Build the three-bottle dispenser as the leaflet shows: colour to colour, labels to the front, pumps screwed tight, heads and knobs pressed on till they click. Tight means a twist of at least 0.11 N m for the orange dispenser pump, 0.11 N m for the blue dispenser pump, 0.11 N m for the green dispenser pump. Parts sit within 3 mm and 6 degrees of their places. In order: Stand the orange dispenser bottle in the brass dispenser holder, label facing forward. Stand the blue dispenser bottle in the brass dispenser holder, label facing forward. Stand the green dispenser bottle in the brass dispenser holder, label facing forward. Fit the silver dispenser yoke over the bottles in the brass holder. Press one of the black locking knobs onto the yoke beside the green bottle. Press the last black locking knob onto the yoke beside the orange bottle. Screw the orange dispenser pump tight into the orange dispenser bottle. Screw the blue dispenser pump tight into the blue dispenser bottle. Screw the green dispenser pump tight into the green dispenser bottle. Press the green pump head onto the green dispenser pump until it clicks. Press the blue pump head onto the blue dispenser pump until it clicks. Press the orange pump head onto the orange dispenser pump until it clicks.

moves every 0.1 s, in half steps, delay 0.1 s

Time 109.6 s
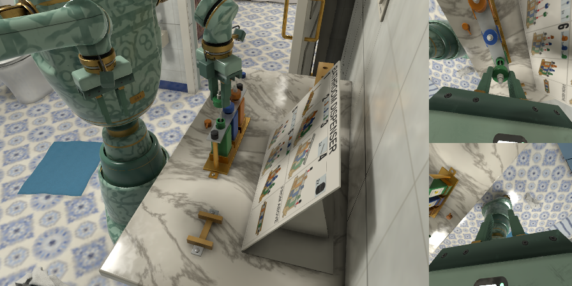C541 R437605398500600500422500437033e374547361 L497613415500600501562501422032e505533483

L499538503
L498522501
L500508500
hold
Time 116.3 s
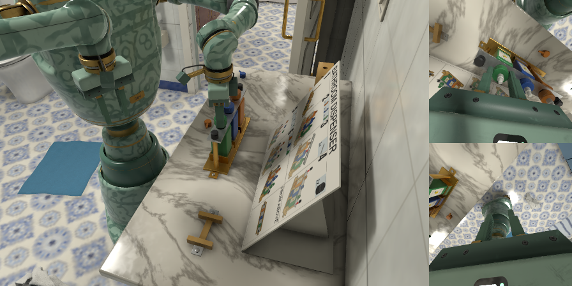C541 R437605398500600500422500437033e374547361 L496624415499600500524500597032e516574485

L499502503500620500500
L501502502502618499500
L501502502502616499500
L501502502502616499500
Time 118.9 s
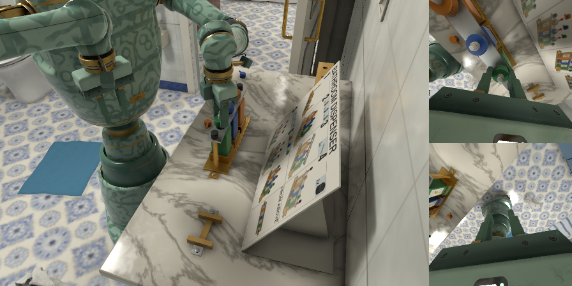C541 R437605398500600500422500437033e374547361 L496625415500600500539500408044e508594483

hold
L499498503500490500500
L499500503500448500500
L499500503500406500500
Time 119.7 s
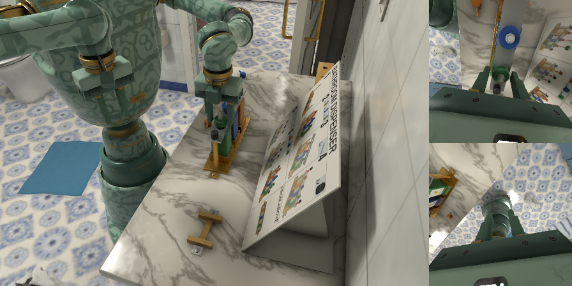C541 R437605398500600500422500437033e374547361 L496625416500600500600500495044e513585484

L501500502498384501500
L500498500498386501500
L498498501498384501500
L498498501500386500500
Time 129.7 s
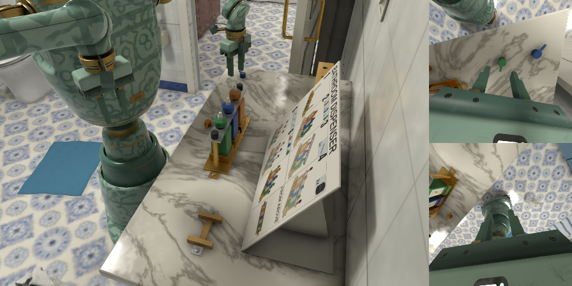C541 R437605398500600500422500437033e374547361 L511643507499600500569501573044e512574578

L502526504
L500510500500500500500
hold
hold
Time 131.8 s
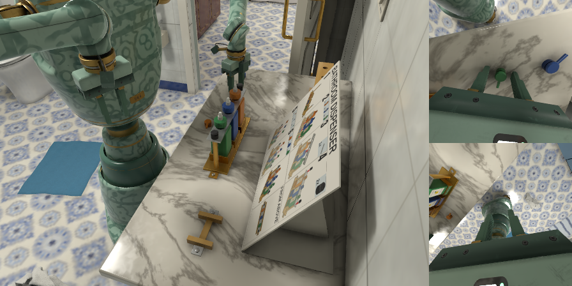C541 R437605398500600500422500437033e374547361 L512657507499600500568501574035e513579576

L498498501500500500465
hold
L500484500500498500500
L499456498500494500500
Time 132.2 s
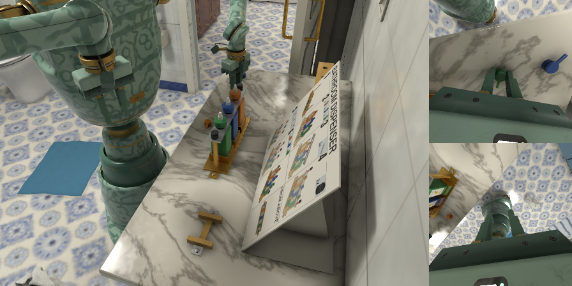C541 R437605398500600500422500437033e374547361 L512656507499600500567501574023e513578576

L497424488499472498500
L496400474500438500500
L492392456500410500500
L490400439500394500500
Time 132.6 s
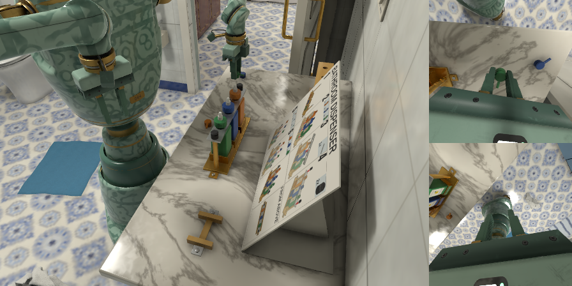C541 R437605398500600500422500437033e374547361 L511636502500600499532501595023e515575574

L488410425501386502500e550486418
L485422411499386503500
L483430403498386501500
L481440397500386500500
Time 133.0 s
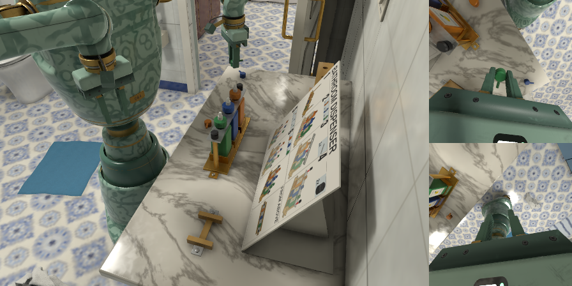C541 R437605398500600500422500437033e375547361 L508619484500600500451500587023e526570554

L480448394498386501500
L479456392498384501500
L481464391498386501500
L482468388497386499500
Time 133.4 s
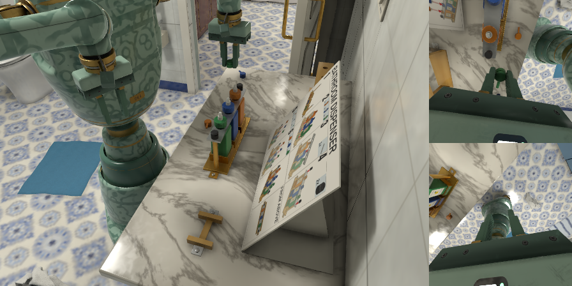C541 R437605398500600500422500437033e375547361 L504610461500600501402500520023e529558528

L481472387497386499500
L479478387496388500500
L478486386496386500500
L479492383496386500500
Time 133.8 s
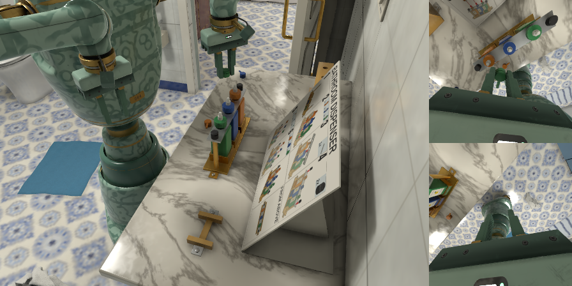C541 R437605398500600500422500437033e375547361 L500605436500600501421501439023e523545504

L482504390496404500500
L484524405496430500500
L489534433497458499500
L496536469497482499500
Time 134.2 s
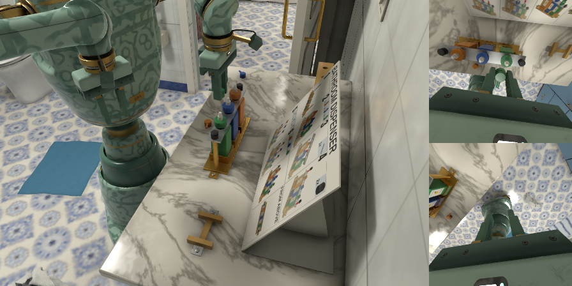C541 R437605398500600500422500437033e375547361 L496609416500600501464501407023e512543486

L499526492
L499514503498500501500
hold
hold
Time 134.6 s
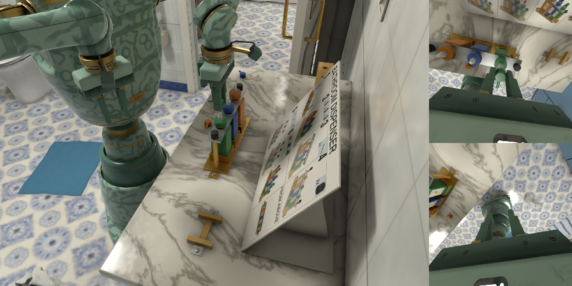C541 R437605398500600500422500437033e375547361 L496612415500600500466500406023e513545485

hold
hold
L500498500
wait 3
L496508502
L494518500
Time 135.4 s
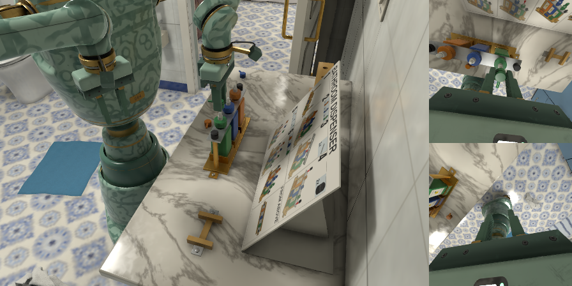C541 R437605398500600500422500437033e374547361 L496612415500600500466500406023e513546485

L497518499
L502512499
L504508500
L504508500
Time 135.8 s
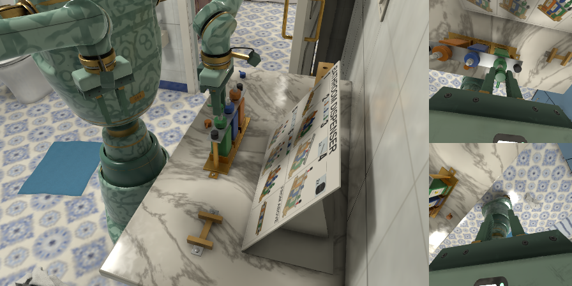C541 R437605398500600500422500437033e374547361 L496616415500600500466500406023e513548484

L503510501
L498514501
L498518501
L498520501
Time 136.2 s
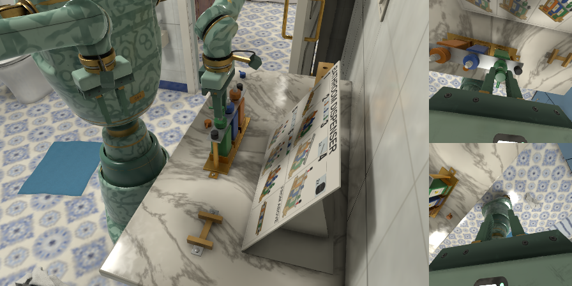C541 R437605398500600500422500437033e374547361 L496618415500600500466500406023e513549484

L500520500
L500516500
L499502503
L499496503
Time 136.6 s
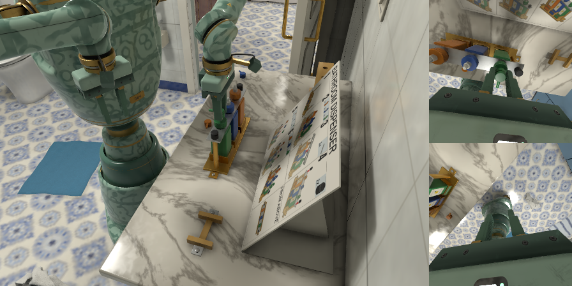C541 R437605398500600500422500437033e374547361 L496619415500600500466500406023e513550484

L500494500
hold
hold
L498498501
hold
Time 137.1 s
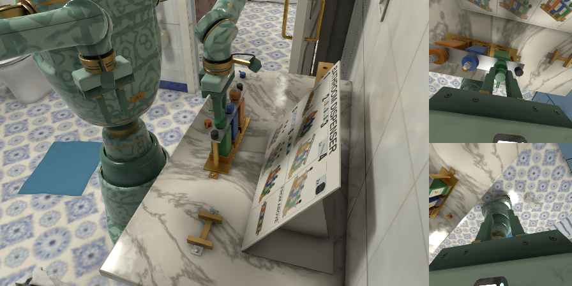C541 R437605398500600500422500437033e374547361 L496619415500600500466500406023e513549484

hold
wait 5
L498498501500500500514
hold
hold
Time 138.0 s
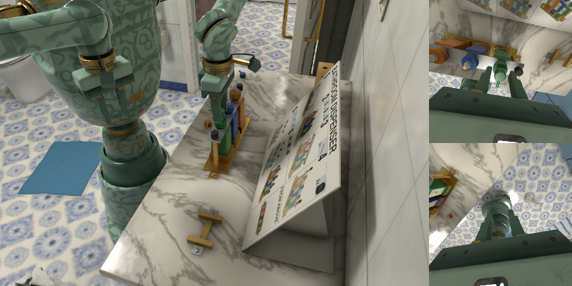C541 R437605398500600500422500437033e374547361 L496619415500600500466500406037e513549484

L501482502
L501454502
L504440520500502500500
L508444551500506500500
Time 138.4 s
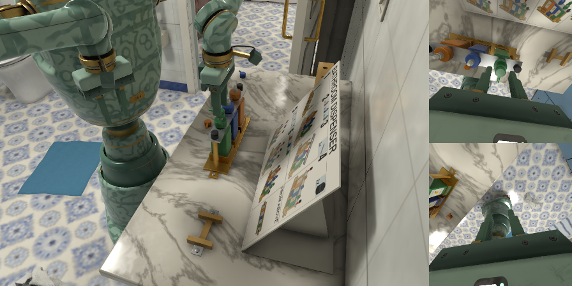C541 R437605398500600500422500437033e374547361 L497610418500600500465500406037e513545486

L516462586500510500500
L524482614500516500500
L524498626503522501500
L523506629503524501500
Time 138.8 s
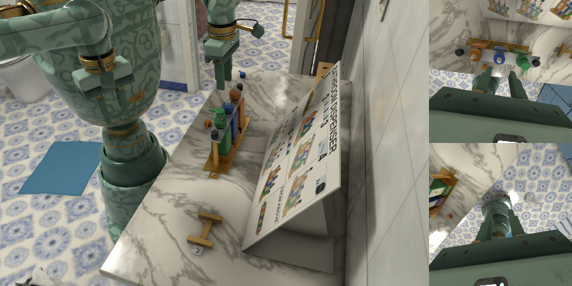C541 R437605398500600500422500437033e374547361 L502606442500600499453500412037e522541508

L525510628503526501500
L525514628503526501500
L525518628502524499500
L524520631502524499500
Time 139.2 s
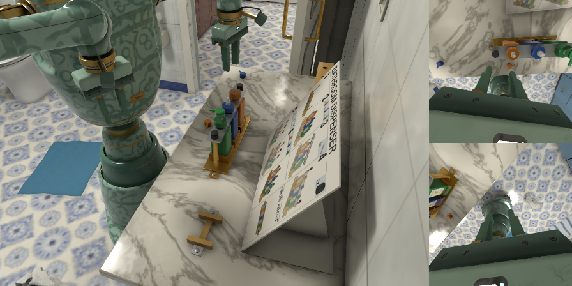C541 R437605398500600500422500437033e374547361 L507609466501600499439499421037e527546535

L523524629504524500500
L523528627504524500500
L523532627503526501500
L524536626503526501500
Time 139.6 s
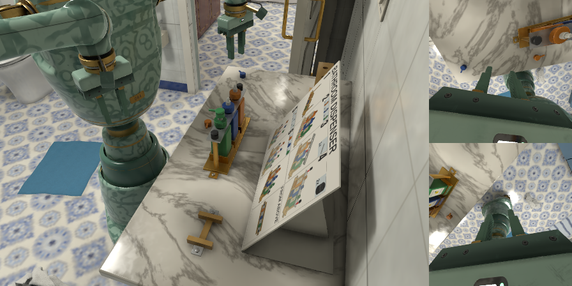C541 R437605398500600500422500437033e374547361 L512614492500600499425499433037e521556565

L524546624503526501500
L522554621504524498500
L519564613504524498500
L518576605503524501500
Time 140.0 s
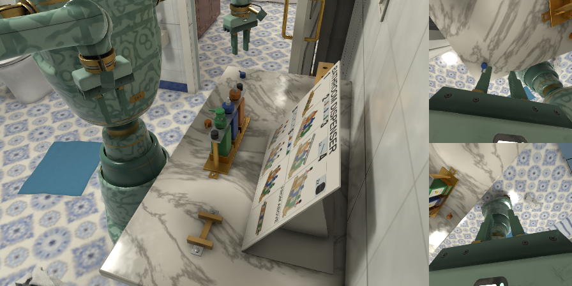C541 R437605398500600500422500437033e374547361 L517625517500600499414500448037e502569589

L515586583503520501500e429532549
L510590556502512499500e457522527
R500500500 L504574531501508497500
L500548515
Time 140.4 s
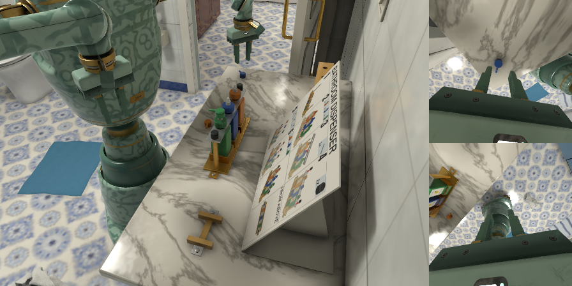C541 R437605398500600500422500437033e374547361 L519643530500600499409500458037e492574596

L500524504502500499500
hold
hold
L498500501
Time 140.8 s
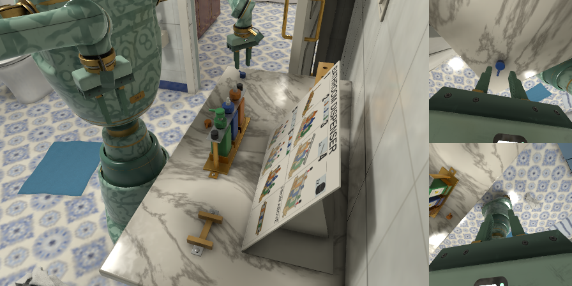C541 R437605398500600500422500437033e375547361 L519646530500600500409500458037e493574596

hold
hold
L500504500500500500509
L502522499500502500500
